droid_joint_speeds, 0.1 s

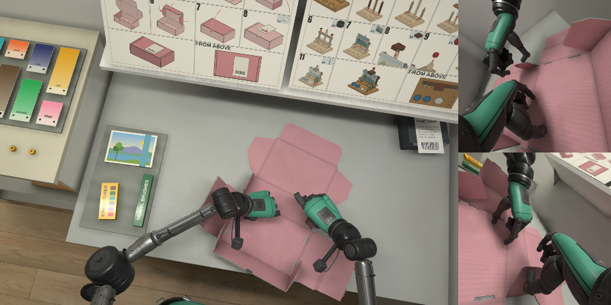R joints 56 31 -44 77 81 -53 -42, 629 -83 859, 20 22 -95, 46 84 29, 28, tips 18 18 106, 16 78 107, 6 44 75, -10 40 66, -22 39 59. L joints 57 25 -51 82 63 -64 -20, 570 25 817, 0 -1 -100, -51 86 -1, 41, tips 15 -7 124, 15 -84 125, 7 -43 73, -10 -41 65, -21 -39 58. Torso joints 226. Base. Camera 369 43 2018, 27 12 -95, 40 -92 0

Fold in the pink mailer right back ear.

[-0.11, -0.24, -0.06, -0.22, -0.05, 0.24, -0.15, 0.69, 0.000, 0.000, 0.000, 0.000, 0.000, 0.000, 0.000, 0.000, 0.000, 0.000, 0.000, 0.000, 0.000, 0.000, 0.000, 0.00, 0.00, 0.00, -0.01, 0.00, 0.00, 0.00, 0.54, 0.000, 0.000, 0.000, 0.000, 0.000, 0.000, 0.000, 0.000, 0.000, 0.000, 0.000, 0.000, 0.000, 0.000, 0.000, 0.000, 0.000, 0.000, 0.00]
